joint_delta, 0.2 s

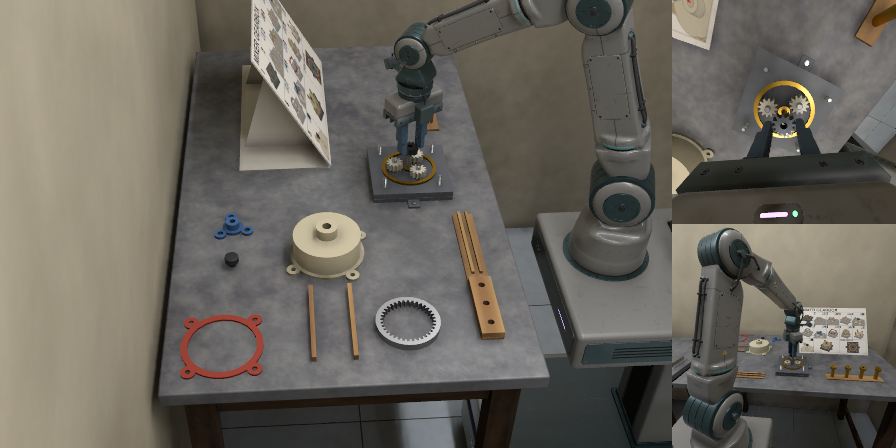R joints 18 11 -11 114 3 56 30, 429 -192 86, 0 0 -100, -87 -50 0, 33. Torso joints 409. Base. Camera 657 1277 1161, -4 -75 -66, -100 5 0

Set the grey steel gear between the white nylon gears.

R497502500508494486506468 B500500500
